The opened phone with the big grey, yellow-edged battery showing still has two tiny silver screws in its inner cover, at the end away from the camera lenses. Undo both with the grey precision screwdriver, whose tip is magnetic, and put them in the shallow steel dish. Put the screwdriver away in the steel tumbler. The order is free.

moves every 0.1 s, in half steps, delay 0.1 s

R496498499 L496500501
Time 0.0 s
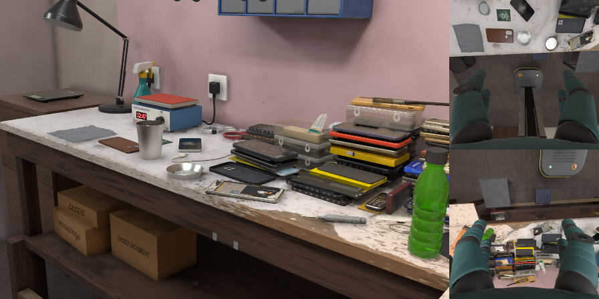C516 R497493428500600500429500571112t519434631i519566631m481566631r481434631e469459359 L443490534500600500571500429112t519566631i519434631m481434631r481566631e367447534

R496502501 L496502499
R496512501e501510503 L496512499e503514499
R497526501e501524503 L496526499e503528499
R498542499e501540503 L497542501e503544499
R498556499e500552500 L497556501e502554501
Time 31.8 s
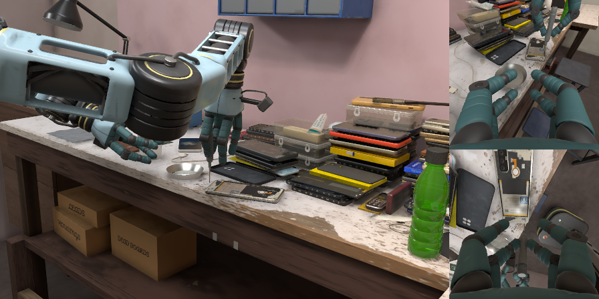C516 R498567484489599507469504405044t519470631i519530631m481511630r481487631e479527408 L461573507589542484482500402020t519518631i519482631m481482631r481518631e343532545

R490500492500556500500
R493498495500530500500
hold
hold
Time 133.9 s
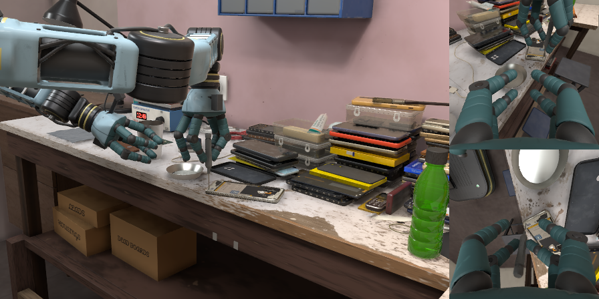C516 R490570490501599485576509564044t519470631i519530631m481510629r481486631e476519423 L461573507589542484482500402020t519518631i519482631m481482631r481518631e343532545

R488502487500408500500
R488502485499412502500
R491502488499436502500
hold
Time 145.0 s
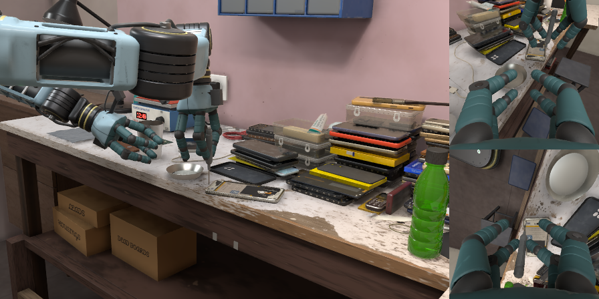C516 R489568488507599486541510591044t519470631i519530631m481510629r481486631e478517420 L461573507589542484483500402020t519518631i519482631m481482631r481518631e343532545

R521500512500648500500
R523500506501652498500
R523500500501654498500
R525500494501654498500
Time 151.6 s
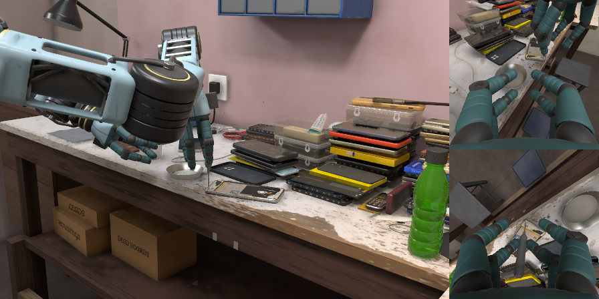C516 R488570485515599495480508598044t519470631i519530631m481510629r481486631e478529412 L461573507589542484483500402020t519518631i519482631m481482631r481518631e343532545

R502502490500448500500
R503502486497430501500
R505502485497418501500
R505502485498410499500
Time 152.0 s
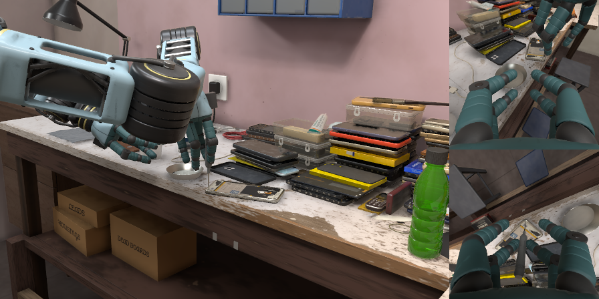C516 R488570484516599498463508592044t519470631i519530631m481510629r481486631e478528409 L461573507589542484482500402020t519518631i519482631m481482631r481518631e343532545

R509502486500406500500
R509502486500406500500
R511502487500406500500
R513500488500406500500
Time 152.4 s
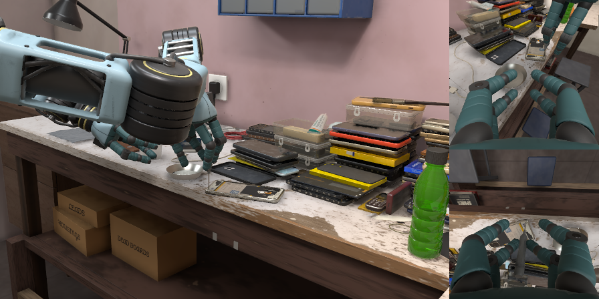C516 R489571482515599505421509560044t519470631i519530631m481510629r481486631e479527403 L461573507589542484482500402020t519518631i519482631m481482631r481518631e343532545

R514500490500406500500
R515500495498406499500
R515500495498406499500
R515500499498406499500
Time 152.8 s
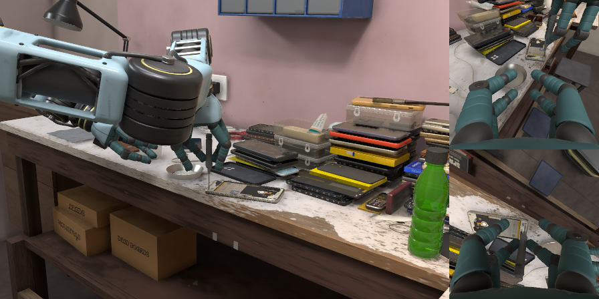C516 R492570480510599512401509514044t519470631i519530631m481510629r481486631e480526398 L461573507589542484482500402020t519518631i519482631m481482631r481518631e343532545

R515500499500406500500
R516500502500406500500
R516500504500406500500
R514500507500408500500
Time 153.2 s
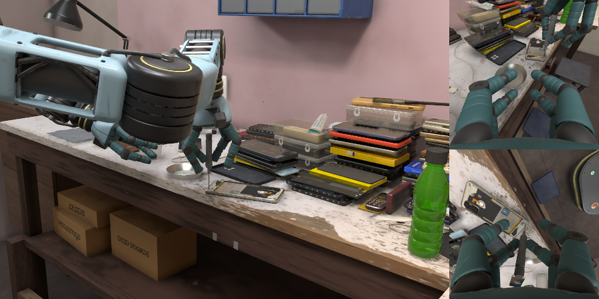C516 R494570480503599515407509465044t519470631i519530631m481510629r481486631e480525397 L461573507589542484483500402020t519518631i519482631m481482631r481518631e343532545

R512500509501408498500
R511500510501406498500
R509500512501406498500
R508500513501406498500
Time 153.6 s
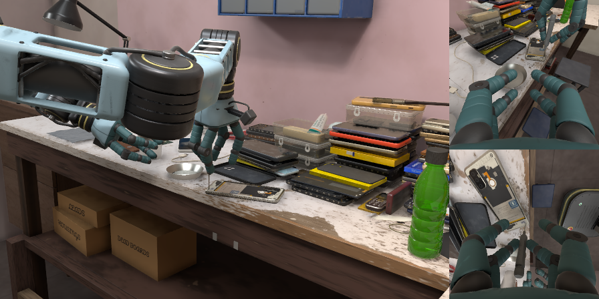C516 R496570482496599515435509424044t519470631i519530631m481510629r481486631e480524400 L461573507589542484483500402020t519518631i519482631m481482631r481518631e343532545

R505500515500406500500
R505500515501406498500
R503500516498406499500
R500500517501406498500
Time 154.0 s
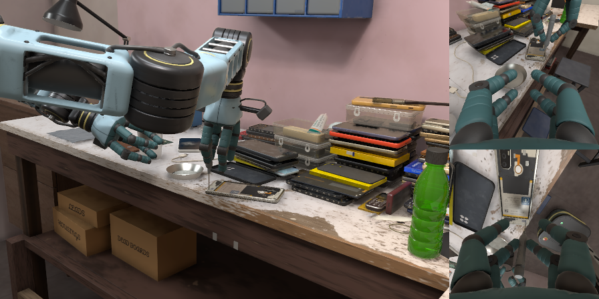C516 R497571484489599511480509402044t519470631i519530631m481510629r481486631e480524405 L461573507589542484483500402020t519518631i519482631m481482631r481518631e343532545

R498500516501408498500
R496500516501408498500
R495500515501410498500
R493500514501412498500
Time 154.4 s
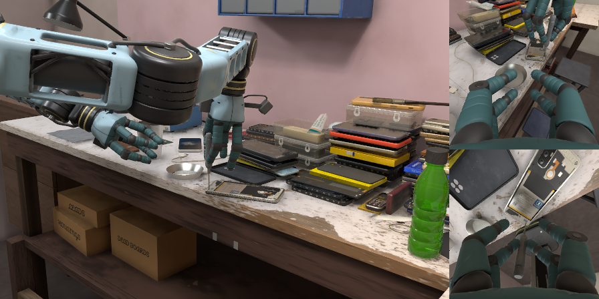C516 R498570486485599504530509405044t519470631i519530631m481510629r481486631e479523412 L461573507589542484483500402020t519518631i519482631m481482631r481518631e343532545

R491500514501414498500
R490500511501416498500
R490500511500416500500
R488500509498418499500
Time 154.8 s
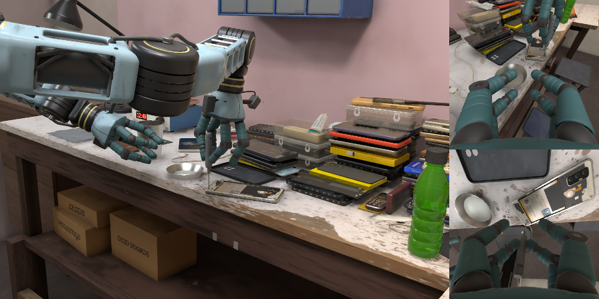C516 R497570488485599498570509429044t519470631i519530631m481510629r481486631e478521418 L461573507589542484483500402020t519518631i519482631m481482631r481518631e343532545

R487500508498418499500
R485500507501418498500
R485500505501420498500
R484500503500420500500
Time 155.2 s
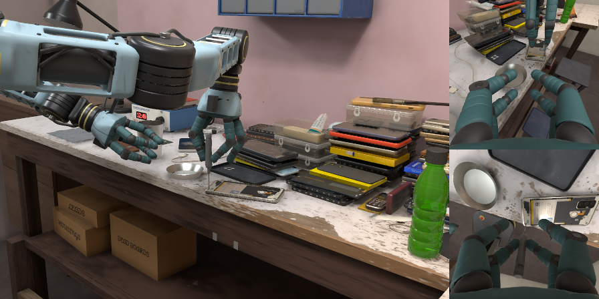C516 R495570490488599491594508466044t519470631i519530631m481510629r481486631e476520422 L461573507589542484483500402020t519518631i519482631m481482631r481518631e343532545

R484500503500420500500
R485500501500418500500
R484500498500418500500
R484500496500418500500
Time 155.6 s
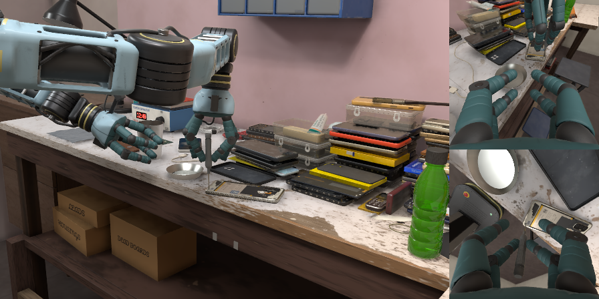C516 R493570490493599487599508508044t519470631i519530631m481510629r481486631e476519424 L461573507589542484483500402020t519518631i519482631m481482631r481518631e343532545

R483500494500416500500
R483500494500414500500
R484500492500412500500
R486500491500410500500
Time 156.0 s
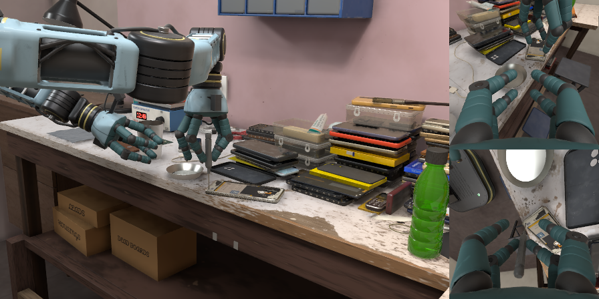C516 R491570490500599485586508551044t519470631i519530631m481510629r481486631e476519423 L461573507589542484482500402020t519518631i519482631m481482631r481518631e343532545

R488500487500410500500
R488500487500410500500
R490500486500416500500
R493500489499438502500
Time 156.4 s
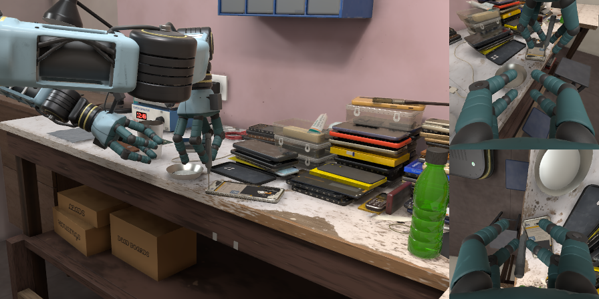C516 R489570489507599486557507582044t519470631i519530631m481510629r481486631e478518419 L461573507589542484482500402020t519518631i519482631m481482631r481518631e343532545

hold
R497500497
hold
hold
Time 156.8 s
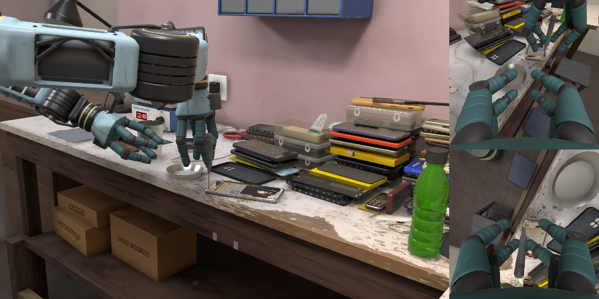C516 R488570487510599489527508596044t519470631i519530631m481510629r481486631e479517417 L461573507589542484483500402020t519518631i519482631m481482631r481518631e343532545

hold
R499494497
R498488499500504500500
R501484503500524500500
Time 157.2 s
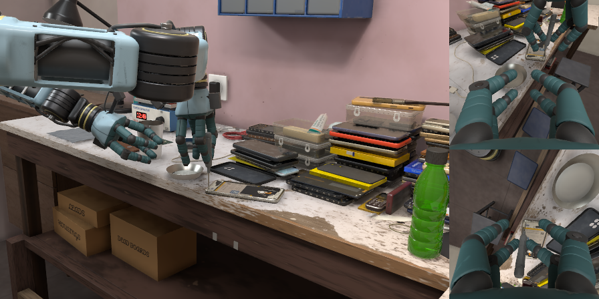C516 R488570487510599489527508596044t519470631i519530631m481510629r481486631e479517417 L461573507589542484483500402020t519518631i519482631m481482631r481518631e343532545

R504484506500550500500
R509490512500588500500
R512494513500618500500
R519498513500640500500
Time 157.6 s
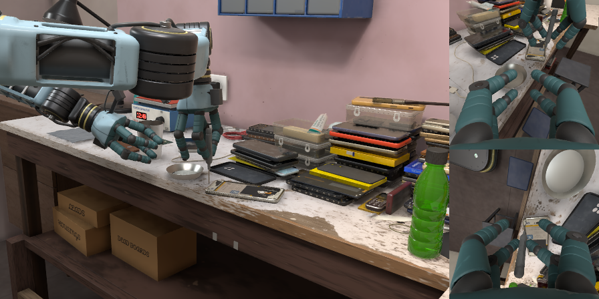C516 R489568488506599486553508584044t519470631i519530631m481510629r481486631e478517419 L461573507589542484483500402020t519518631i519482631m481482631r481518631e343532545

R522498510501650498500
R523498506501652498500
R523498500501654498500
R525500496501654498500
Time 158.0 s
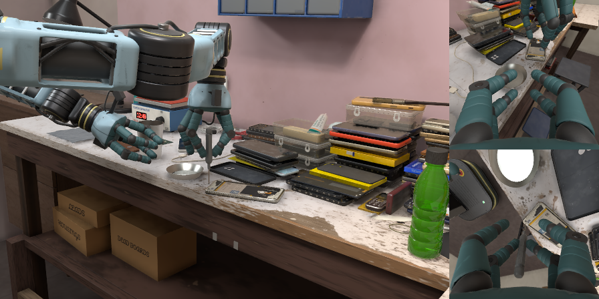C516 R492568490496599485595508531044t519470631i519530631m481510629r481486631e476517423 L461573507589542484483500402020t519518631i519482631m481482631r481518631e343532545

R523500489500654500500
R521500484500654500500
R518500479500654500500
R513498477503654499500
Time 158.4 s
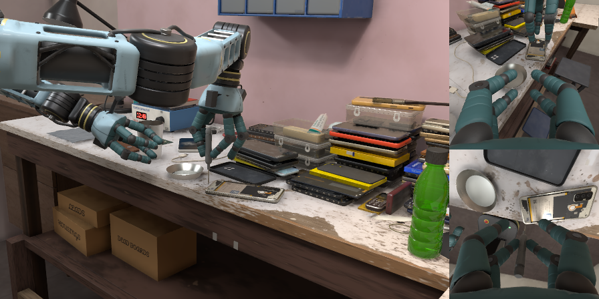C516 R496568489486599494581508443044t519470631i519530631m481510629r481486631e477519421 L461573507589542484483500402020t519518631i519482631m481482631r481518631e343532545

R509498474502654501500
R504498472502654501500
R498498471500654500500
R493500472499654502500
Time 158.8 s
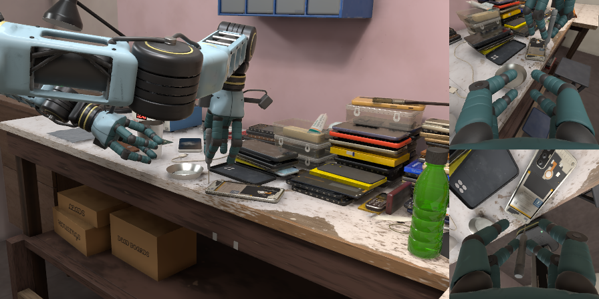C516 R498568485487599507513509401044t519470631i519530631m481510629r481486631e480521411 L461573507589542484482500402020t519518631i519482631m481482631r481518631e343532545

R486500474499654502500
R482498479501654503500
R477500481502654501500
R475498487502654501500
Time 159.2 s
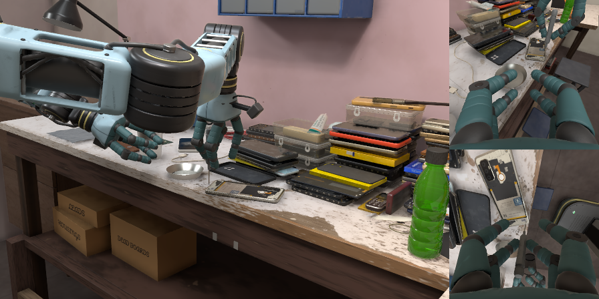C516 R497568482495599514444509418044t519470631i519530631m481510629r481486631e480523400 L461573507589542484482500402020t519518631i519482631m481482631r481518631e343532545

R471500492501654503500
R471498498501654503500
R471498502501656503500
R471498509500656500500
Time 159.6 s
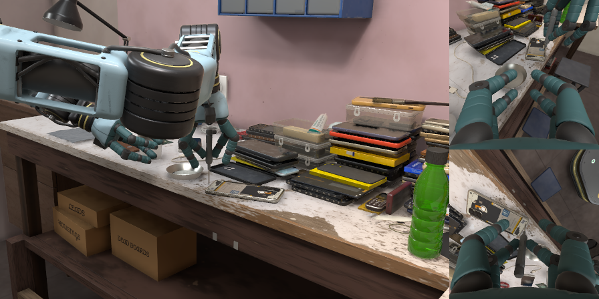C516 R493568480508599513400509495044t519470631i519530631m481510629r481486631e480524397 L461573507589542484482500402020t519518631i519482631m481482631r481518631e343532545

R474500512500656500500
R477500517500654500500
R482500521502650501500
R486500521500632500500
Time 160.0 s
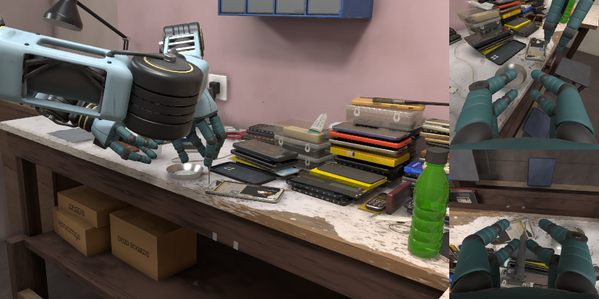C516 R490568482515599505423509563044t519470631i519530631m481510629r481486631e480526404 L461573507589542484483500402020t519518631i519482631m481482631r481518631e343532545

R492500516500606500500
R495500509500568500500
hold
hold
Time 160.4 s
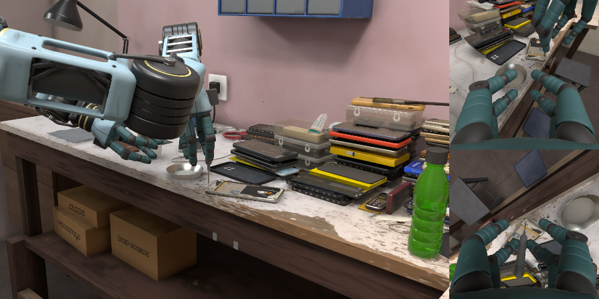C516 R488569485514599495475509596044t519470631i519530631m481510629r481486631e478527412 L461573507589542484483500402020t519518631i519482631m481482631r481518631e343532545

hold
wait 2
R500498506
R502496513502502501500
R503496520
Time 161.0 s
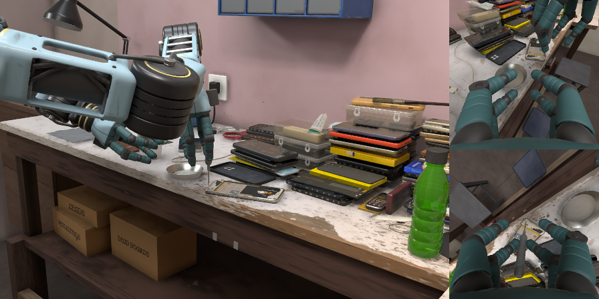C516 R488569485514599494480508598044t519470631i519530631m481510629r481486631e478528412 L461573507589542484483500402020t519518631i519482631m481482631r481518631e343532545

R503496522
hold
hold
hold
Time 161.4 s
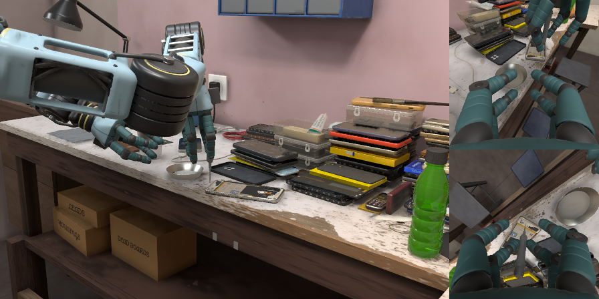C516 R489568488514599495481508598044t519470631i519530631m481510629r481486631e477527415 L461573507589542484483500402020t519518631i519482631m481482631r481518631e343532545

hold
R498500493
R497500486
R495504479
R494506476
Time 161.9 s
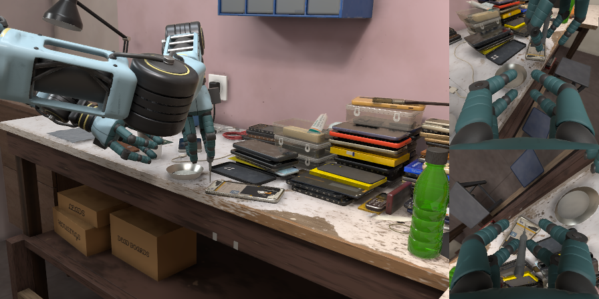C516 R489568488514599495481507598044t519470631i519530631m481510629r481486631e477527415 L461573507589542484483500402020t519518631i519482631m481482631r481518631e343532545

hold
hold
hold
R499498497
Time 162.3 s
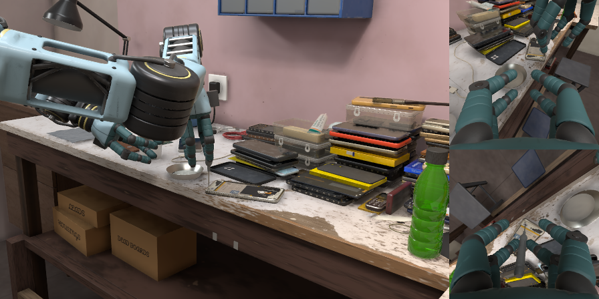C516 R488569485514599495481507598044t519470631i519530631m481510629r481486631e478528412 L461573507589542484483500402020t519518631i519482631m481482631r481518631e343532545

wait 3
R498500499
R499502497498498499500
R499506497
R499508497
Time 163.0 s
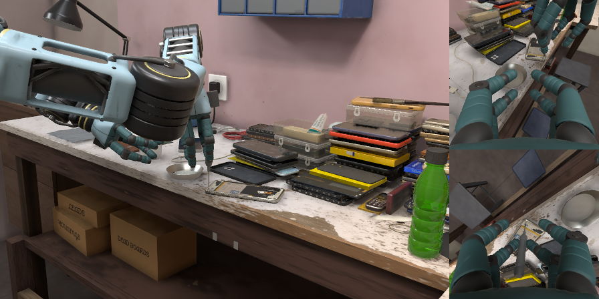C516 R488569485514599495481508598044t519470631i519530631m481510629r481486631e478528412 L461573507589542484483500402020t519518631i519482631m481482631r481518631e343532545

hold
hold
hold
R500498500
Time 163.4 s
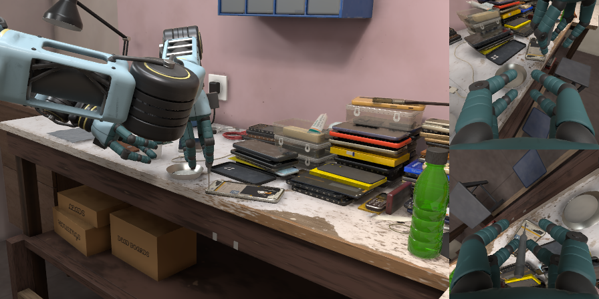C516 R488570485514599494480508598044t519470631i519530631m481510629r481486631e478528412 L461573507589542484483500402020t519518631i519482631m481482631r481518631e343532545

R500494500
R498492499
R497494501
hold
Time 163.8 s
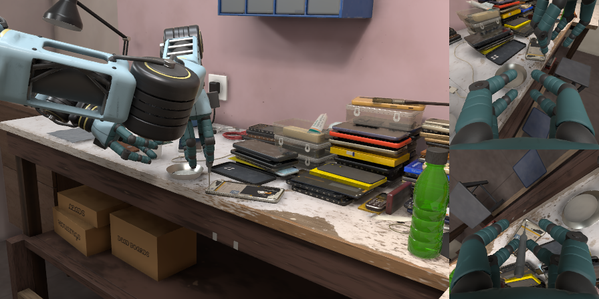C516 R488570485514599494480508598044t519470631i519530631m481510629r481486631e478528412 L461573507589542484483500402020t519518631i519482631m481482631r481518631e343532545

R498500499
R498504499
R498506499
hold
